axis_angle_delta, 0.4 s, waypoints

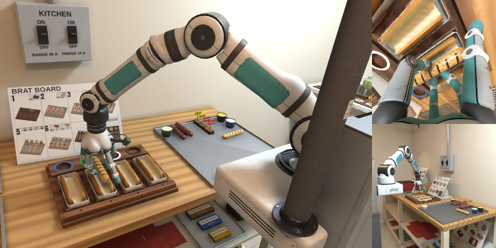R 539 410 91, 0 0 -100, 0 100 0, 27, tips 0 -21 146, 99 -32 141, 13 17 146, -13 18 146, -96 -31 141. Base. Camera -286 631 688, 74 -51 -44, -53 -84 9

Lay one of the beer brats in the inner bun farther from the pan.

position: 0.1 0.0 -0.8; rotation: 0.32 0.74 -0.59 0.5; gripper: 1.1; thumb: 0.0 0.5 -0.2; index: 0.5 -0.2 -0.4; middle: 0.0 -0.3 -0.1; ring: -0.1 -0.3 -0.1; little: 0.1 0.1 0.1
base: 0.0 0.0 0.0
